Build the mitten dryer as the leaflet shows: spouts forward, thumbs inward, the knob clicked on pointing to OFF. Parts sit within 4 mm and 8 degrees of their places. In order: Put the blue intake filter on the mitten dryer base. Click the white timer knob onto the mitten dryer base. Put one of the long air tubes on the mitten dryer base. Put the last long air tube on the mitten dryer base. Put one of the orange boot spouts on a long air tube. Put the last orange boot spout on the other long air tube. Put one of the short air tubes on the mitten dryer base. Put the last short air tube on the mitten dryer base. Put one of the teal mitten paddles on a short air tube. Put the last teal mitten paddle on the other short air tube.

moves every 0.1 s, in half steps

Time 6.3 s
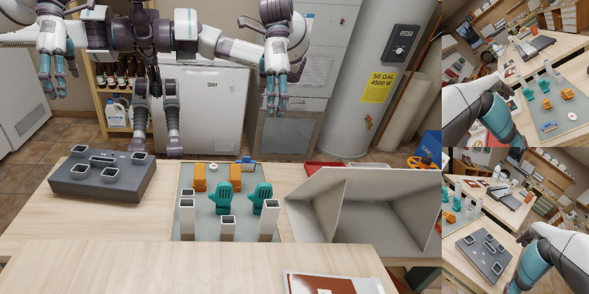C537 R394580429500600499512499401119t521486652i530630654m506630655e283562474 L540586426500600501488499599119t522514652i530370654m506370654e583597534

hold
B500501499
B501505497
B502510495
B503515492
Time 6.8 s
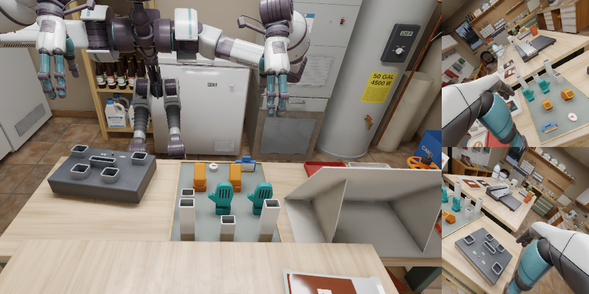C537 R394580429501600499512499401119t521486652i530630654m506630655e284562474 L540586426500600501489499599119t522514652i530370654m506370654e584597533

B504519489
B506524487
B507528485
B507532483
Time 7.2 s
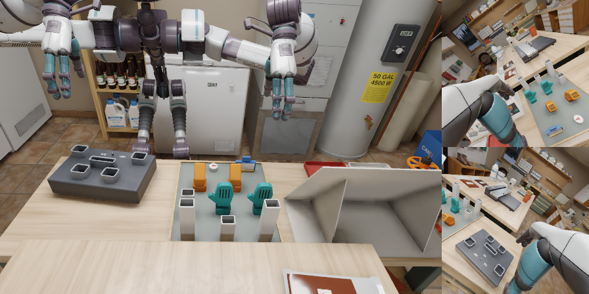C537 R398580429501600499508499400119t521486652i530630654m506630655e289562478 L544586420500600501492499600119t522514652i530370654m506370654e592597526

B507534481
B508537479
B509538478
B509540478
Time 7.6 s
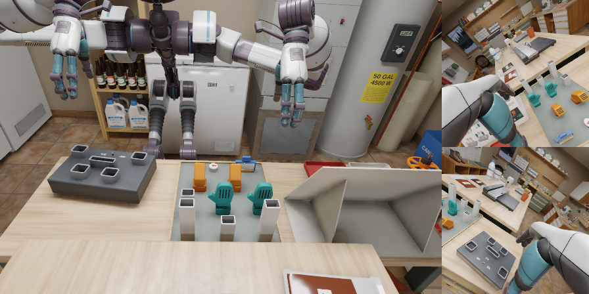C537 R404579428500600499502499400119t521486652i530630654m506630655e298562484 L549586412500600501498499600119t522514652i530370654m506370654e603597515

B509540478
B509540478
B509539478
B509538479
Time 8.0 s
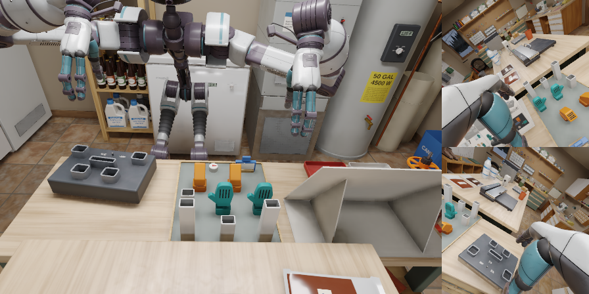C537 R411580427500600499496499400119t521486652i530630654m506630655e308562489 L554586402500600501504499600119t522514652i530370654m506370654e614597501

B508536480
B507533482
B507530484
B506526486
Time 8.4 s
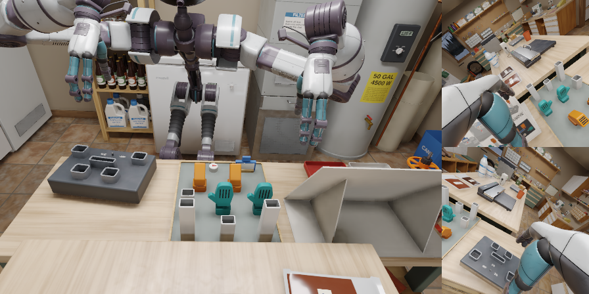C537 R417580426500600499491499400119t521486652i530630654m506630655e317562494 L559587393500600501509499600119t522514652i530370654m506370654e623597490

B505522487
B504517490
B503513493
B501508496
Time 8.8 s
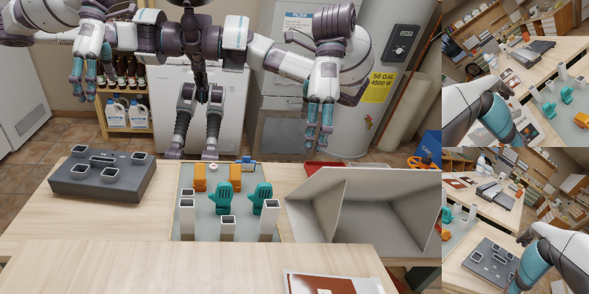C537 R419580425500600499488499401119t521486652i530630654m506630655e322562496 L560587388500600501512499599119t522514652i530370654m506370654e628597483

hold
hold
hold
hold
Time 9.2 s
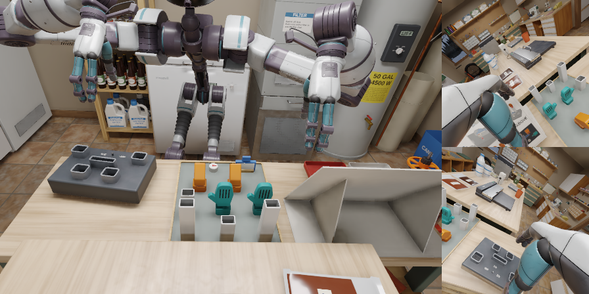C537 R419580426500600499488499401119t521486652i530630654m506630655e322562496 L560586388500600501512499599119t522514652i530370654m506370654e628597482

hold
hold
hold
hold
hold
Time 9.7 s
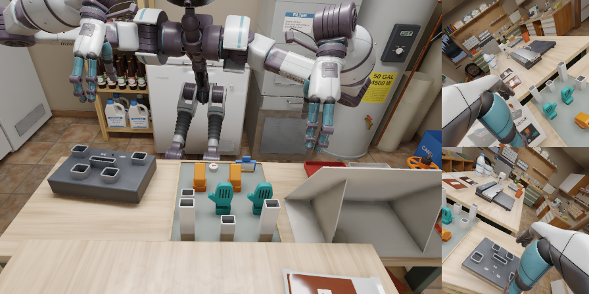C537 R419580426500600499488499401119t521486652i530630654m506630655e322562496 L560586388500600501512499599119t522514652i530370654m506370654e628597482

hold
Ri501500500m501500500
Ri503500500m502500500
Ri503500500m503500500
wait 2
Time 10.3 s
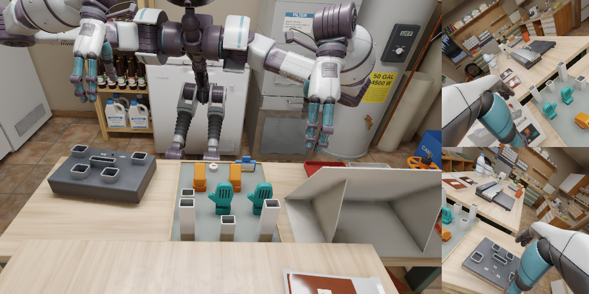C537 R419580426500600499488499401119t521486652i533629654m509630655e322562496 L560586388500600501512499599119t522514652i530370654m506370654e628597482

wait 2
R512504500i501497501m500499500 L502498502
R526508500t500504501i501493501m500496500 L506498502500502500500
R552516498500498500500t500507501i500490501m500492500 L512496504500504500500
R574522498498496500500t500510501i500490500m500490500 L518494506500506500500
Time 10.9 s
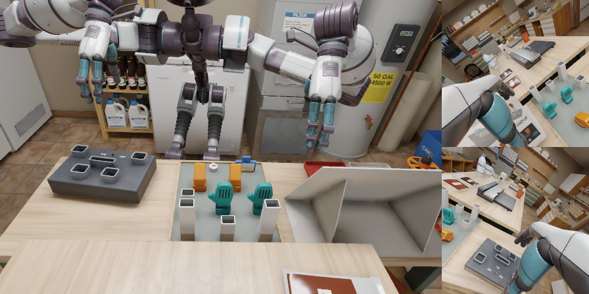C537 R424581425500600499488499401113t521490653i534622655m509626654e325562492 L561586388500600501514499599119t522514652i530370654m506370654e629596483

R594530498t500510501i500490500m500490500 L524488510500506500500
R604532498498496500500t500510500i500490500m500490500e566492422 L530486512500508500500
R610532496498494500500t500511500i500490500m500489500e570492420 L536482514500510500500
R610532496498494500500t500510500i500489500m500489500e576492422 L542480516500512500500
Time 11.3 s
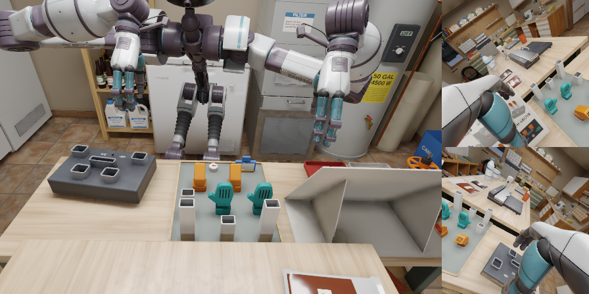C537 R445587425500600498491498400087t522504653i533609655m509613654e337561477 L567583391501600501519499598119t522514652i530370654m506370654e632595487

R610534496498496500500t500510500i500489500m500489500 L546476518500514502500
R608536498498496500500t500510500i500489500m500489500 L548478520500514502500
R610534498498496500500t500510500i500489500m500489500 L548476520500514500500
R608534498498494500500t500509500i500489500m500489500 L548478520500514500500
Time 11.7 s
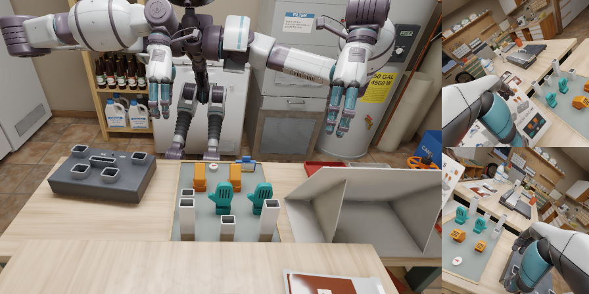C537 R467594424500600497494497400060t522516653i534595655m509599655e355561462 L576579395500600501529499596119t522514652i530370654m506370654e636591494

R608534498t500509500i500489500m500489500 L548478518500514500500
R608534498498496500500t500509500i500494500m500489500 L548478518500514500500
R610532498496496498500t500510500i500496500m500495500 L548476520500514500500
R610534496496494498500t500504500m500499500 L548476520500514500500
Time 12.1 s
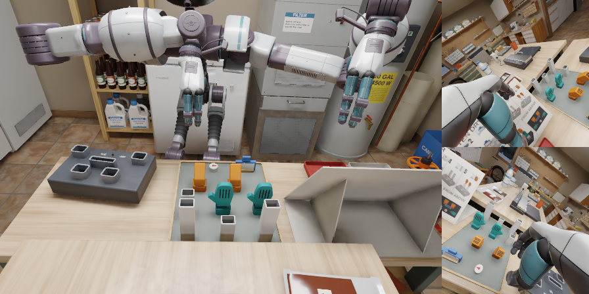C537 R489601424500600496497496400038t522527654i533585655m509586655e375562450 L586574398500600500538499592119t522514652i530370654m506370654e639589500

R608536498t500506499i500495499m500496499 L546478520500514500500
R606538498498496500500t500501500i500499500m500498500e598482470 L544480518500512500500
R604542498498494500500t500501500m500499500e594468478 L542482514500512500500
R602544496496494498500t501509498i500497499m500497499e594480482 L536482514500510500500e506488514
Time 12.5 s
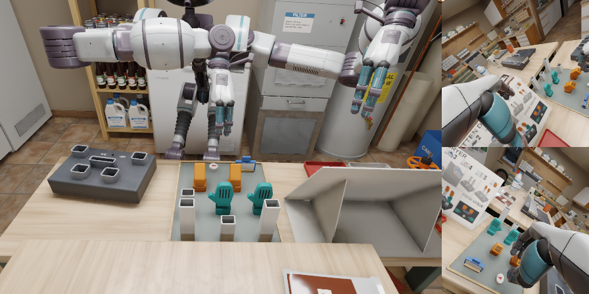C537 R511609423499600495500495400032t522530653i534583655m509584654e396559444 L595570402500600500547500588119t522514652i530370654m506370654e641586505

R596556498t500502500i500501500m501500500 L530486512500508500500
R584560496498496498500 L524486510500506500500
R562566498m500501501 L518492508500506500500
R538560498498498498500 L516492506500506500500
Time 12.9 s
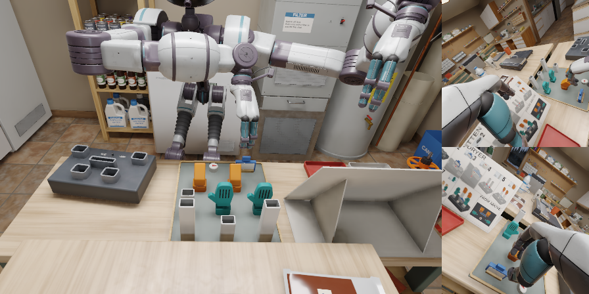C537 R528620423500600495503495400030t522533653i534583655m509584654e413564441 L600567404500600500551500586119t522514652i530370654m506370654e641584507

R516544500 L510494504
R504528500 L504496502
R500512500 L502498502
R498506500
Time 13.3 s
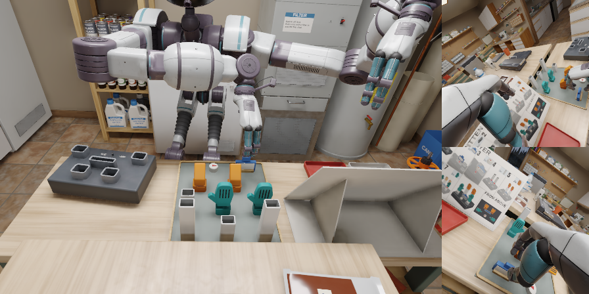C537 R530627423500600494503494400030t522532653i534583655m509584655e415567440 L602566405500600500553500585119t522514652i530370654m506370654e642584507

R500502500
hold
hold
hold
R498522496t500504500i500496500m500496500
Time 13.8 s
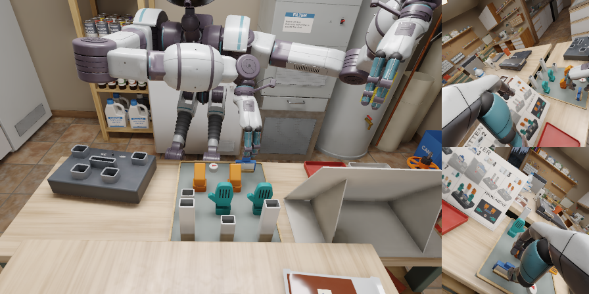C537 R530628423501600494503494400030t522532653i534583655m509584655e415567440 L602566405500600500553500585119t522514652i530370654m506370654e642584508

R498544494t500506500i500495500m500495500
R498546494i500494500m500494500
R500530496t500505500i500494500m500494500
R500514500498498500500t500504500i500494500m500494500
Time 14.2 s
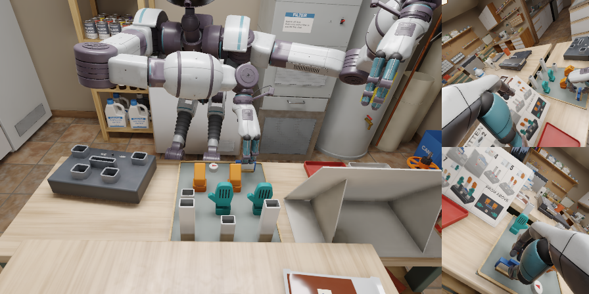C537 R530635421500600494503494400018t522538653i534577655m509577655e415571440 L602566405500600500553500585119t522514652i530370654m506370654e642584508

Rt500504500i500494500m500494500
R500500500500500500500t500504500i500494500m500494500
Rt499505500i500494500m500494500
Rt499505500i500494500m500494500
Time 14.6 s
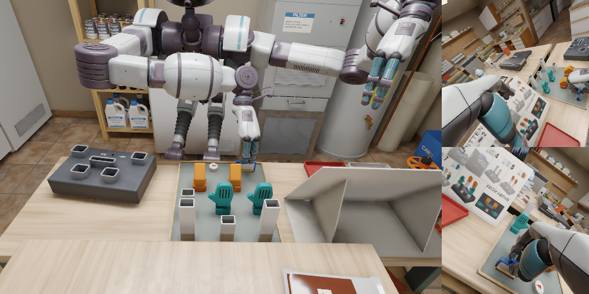C537 R530636421500600494503494400006t522543654i534570655m509570655e415572440 L602566405500600500553500585119t522514652i530370654m506370654e642584508

Rt500501499i500498499m500499499
Rt501513495i499494497m499494496
R500496502t503526490i497489495m499489494
R500482500t504533486i496485493m499485492
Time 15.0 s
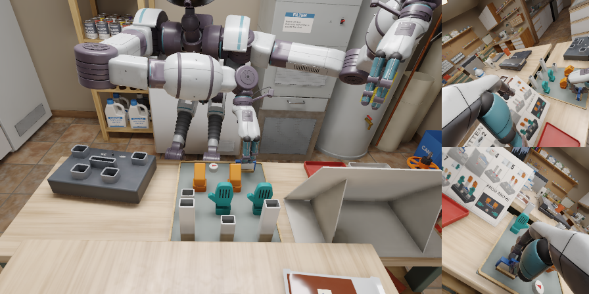C537 R530636422500600494503494400002t521545653i534568654m509568654e415572440 L602566405500600500553500585119t522514652i530370654m506370654e642584508

R494460498
R482436496i497484493m498485492
R460424494500502500500
R430426490
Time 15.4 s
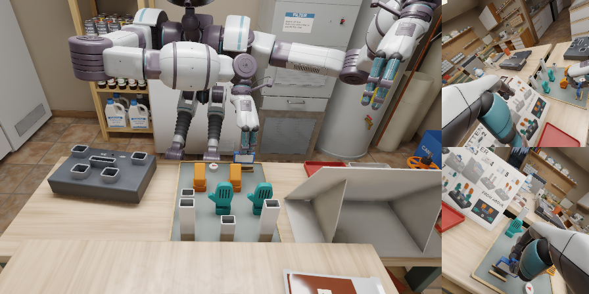C537 R526625421501600493503493400001t522546652i533568654m509568654e410565441 L602566405500600500553500585119t522514652i530370654m506370654e642584508

R406440486500504500500
R392454482500504500500
R388470482502506500500
R386478482
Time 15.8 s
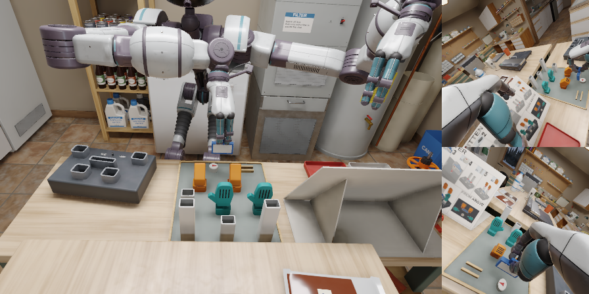C537 R506615418501600493500493400001t521546652i533568654m508568654e390560445 L602566405500600500553500585119t522514652i530370654m506370654e642584508

R386484482500504502500
R386484482500504502500
R386486482502506502500
R386486484502506500500
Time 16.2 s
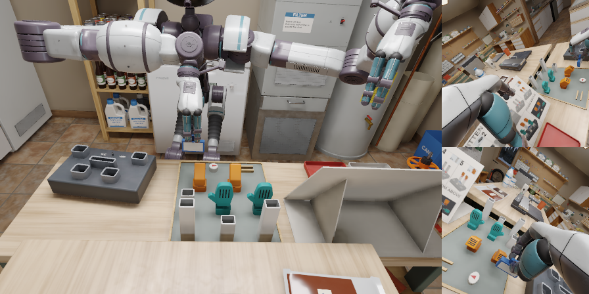C537 R483611414500600493497493400001t521546652i533568654m508568654e368560454 L602566405500600500553500585119t522514652i530370654m506370654e642584508

R384488482500506500500
R384486482
R384486482500504502500
R386486484502506502500
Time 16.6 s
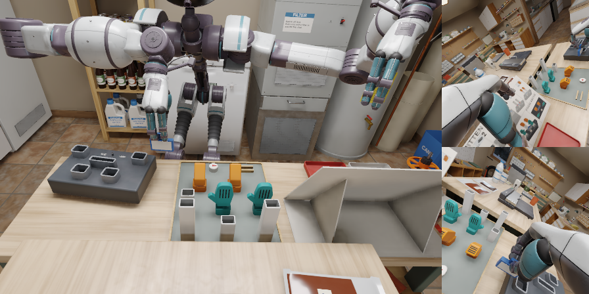C537 R459609411500600493494493400001t521546652i533568654m508568654e348562467 L602566405500600500553500585119t522514652i530370654m506370654e642584508

R386486482502506500500
R386488482500506500500
R386494482e428508578
R388500484500504502500e436506576
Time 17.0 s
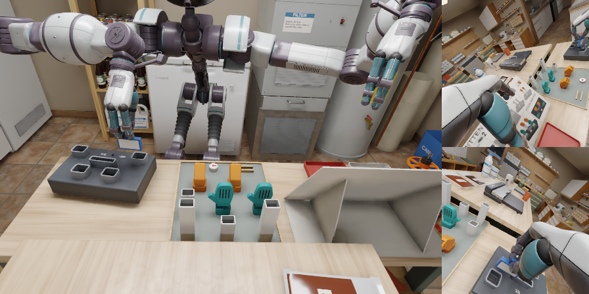C537 R436606407500600493491493401001t521546652i533568654m508568654e333564482 L602566405500600500553500585119t522514652i530370654m506370654e642584508

R398508484500504500500
R418518488500504500500
R446524492
R474522496
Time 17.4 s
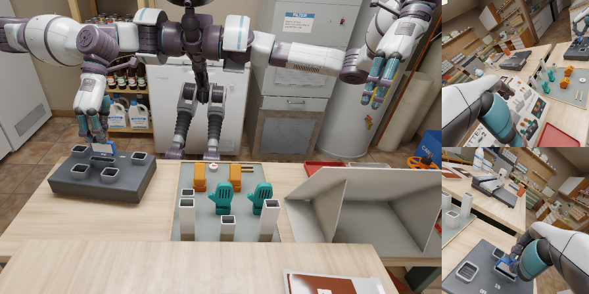C537 R419609404500600494488494401001t521546652i533568654m508568654e323568493 L602566405500600500553500585119t522514652i530370654m506370654e642584508

R492518498
R500512500
R500508500
R500504500
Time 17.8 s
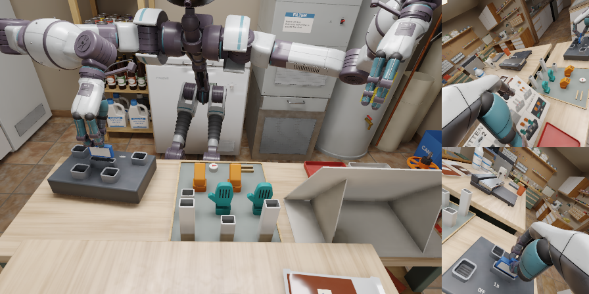C537 R418612404499600493488493401001t521546652i533568654m508568654e323569494 L602566405500600500553500585119t522514652i530370654m506370654e642584508

hold
hold
hold
R500504498
R500508496498502500500
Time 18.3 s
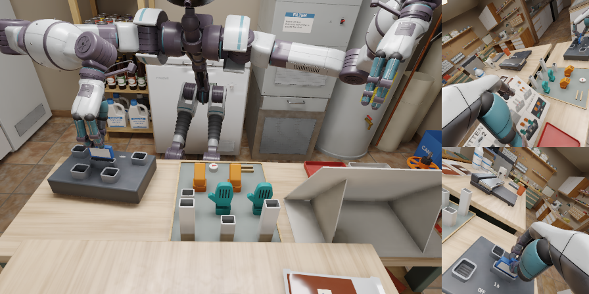C537 R418613404499600493488493401001t521546652i533568654m508568654e323570494 L602566405500600500553500585119t522514652i530370654m506370654e642584508

R500510496
R500510498
R500510500
R500514500
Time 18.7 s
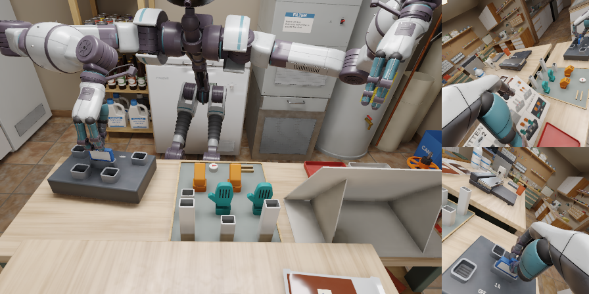C537 R418615403499600493487493401001t521546652i533568654m508568654e323571494 L602566405500600500553500585119t522514652i530370654m506370654e642584508

R500524500
R500532500
R500532500
R500526500
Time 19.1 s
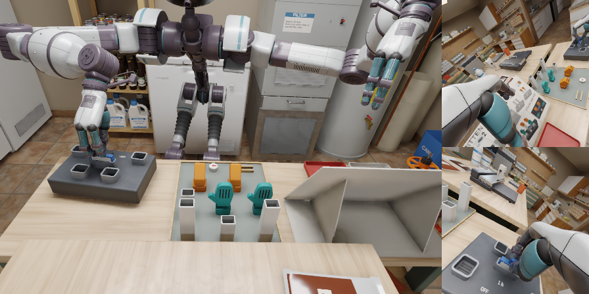C537 R418621403499600493487493401001t521546652i533568654m508568654e323573494 L602566405500600500553500585119t522514652i530370654m506370654e642584508

R500516502
hold
R500502500
hold
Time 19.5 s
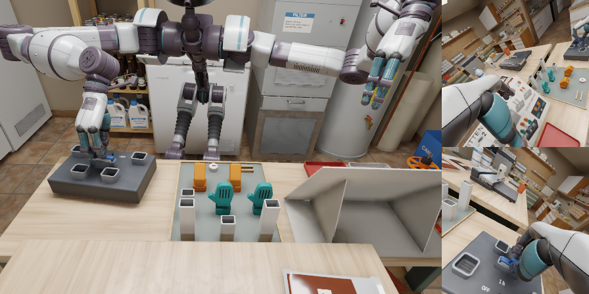C537 R418622403499600493487492401001t521546652i533568654m508568654e323574494 L602566405500600500553500585119t522514652i530370654m506370654e642584508

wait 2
R500504500t502516495i498492497m500492496
Rt499500500i500499500m500499500
Rt500499500i500501500m500501500
R500502500
Rt500500499i500501500m500501500
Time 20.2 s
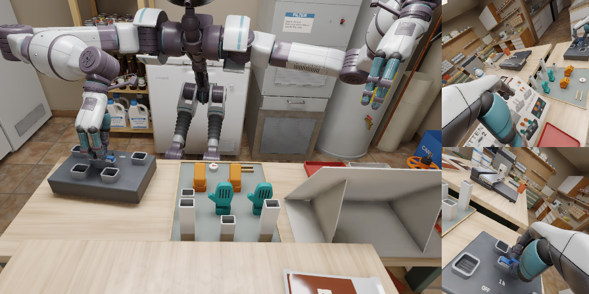C537 R418622403499600493487493401005t521543653i533569655m509570654e323574494 L602566405500600500553500585119t522514652i530370654m506370654e642584508

R500496500i500501500m500501500
R500486500t500496500i500505500m500505500e502484500
R504474500t500491500i500511499m500511499
R522460504500508500500t500488501i500512500m500512500
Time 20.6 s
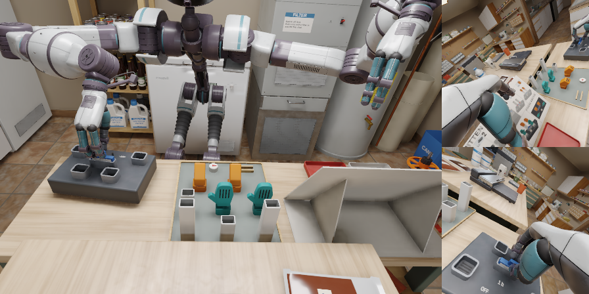C537 R418620403499600492487492401014t521540653i533575654m509575654e323572494 L602566405500600500553500585119t522514652i530370654m506370654e642583508

R548456510502520500500t500488500i500512500m500512500
R582466514502532500500t500489501i500511501m500511501
R604484518502542502500t501490500i500511500m500511500
R614500520502546502500t501490500i500510500m500510500e614472380
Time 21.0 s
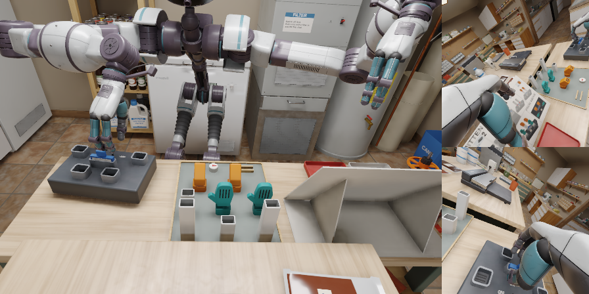C537 R432613406499600494468494405044t521525653i533590655m509590655e334567479 L602566405500600500553500585119t522514652i530370654m506370654e642583508

R616508522504546500500t500494500e626454388
R616514522504546500500t500497500e638426402
R614512522502546500500e650404416
R614512522502546500500e660394432
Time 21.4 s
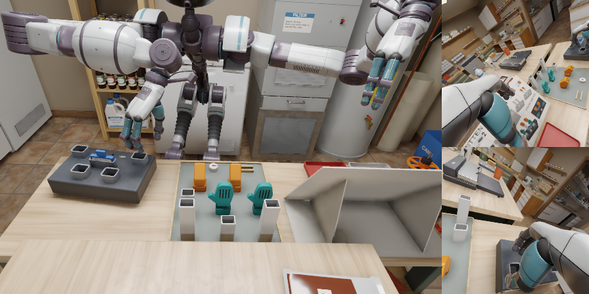C537 R455616411498600496440496420056t521520653i533596655m509596654e361555460 L602566405500600500553499585119t522514652i530370654m506370654e642584507

R612512522502546500500e666394448
R610516522504546500500e668398464
R610518520502546498500e660432470
R610524522502546498500e648480468
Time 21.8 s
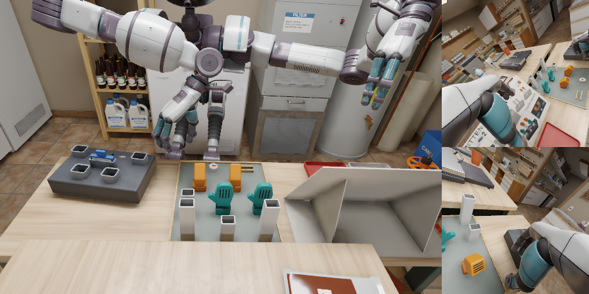C537 R477619416499600498417498444056t521520653i533596655m509597654e394536451 L602566405500600500553500585119t522514652i530370654m506370654e642584507

R606534522502544498500e640506470
R600546520502540498500e626522474
R588556516500534498500e600558470
R562564514500524498500e556596466
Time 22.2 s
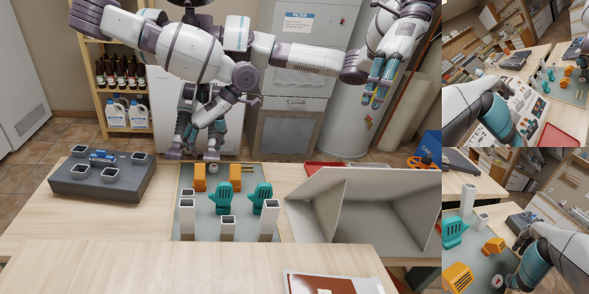C537 R498628420499600500405499470056t521520653i533596655m509597654e419541446 L602566405500600500553500585119t522514652i530370654m506370654e642584507

R536562508500516498500e524612468
R514550504e506580480
R506530500e502540492
R502514500
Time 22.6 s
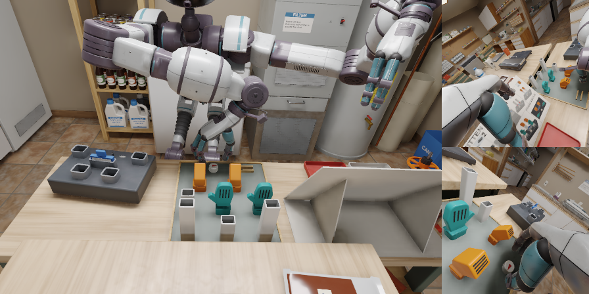C537 R502638421500600500403500477056t521520653i533596655m509597654e423557441 L602566405500600500553500585119t522514652i530370654m506370654e642584507

R500506502
hold
hold
hold
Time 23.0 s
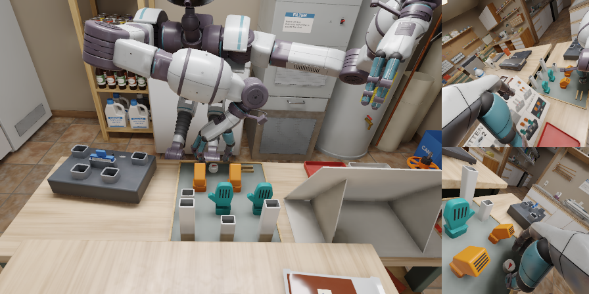C537 R503638421500600500403500477056t521520653i533596655m509596654e423558441 L602566405500600500553500585119t522514652i530370654m506370654e642584508

hold
hold
R502516500t500504500i500497500m500497500e498532494
R502532498502498498500t500508500i500493500m500493500e492558490 Le498502496
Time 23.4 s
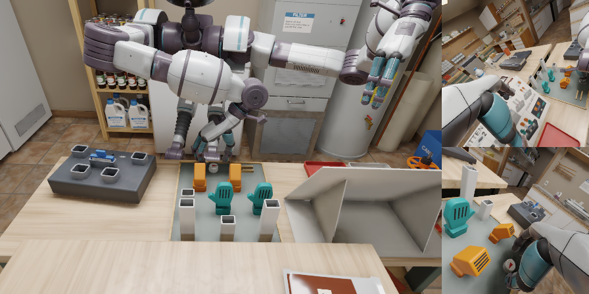C537 R503640421500600500403500477053t522522653i533595655m509595654e423559441 L602566405500600500553500585119t522514652i530370654m506370654e642585507

R502538498t500511500i500490500m500490500e492556492
R500520496500500498500t500511500i500489500m500489500
R500514504t500510500i500489500m500489500
Rt500509500i500489500m500489500
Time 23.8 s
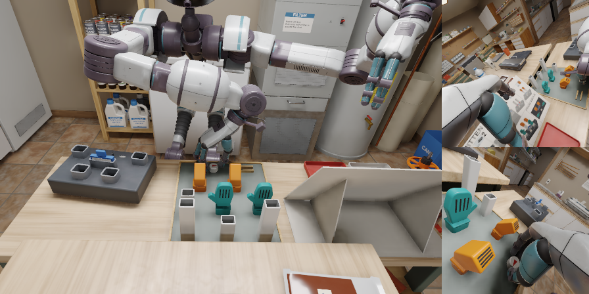C537 R503645421501600500403501476026t522535653i533581655m509581655e421567440 L602566405500600500553500585119t522514652i530370654m506370654e642584507

R500502500t500508500i500495500m500495500
Rt500499500i500499500m500500499
Rt501511496i499495498m500495497
Rt502523492i498489496m499489495
Rt504532488i498485495m499485494
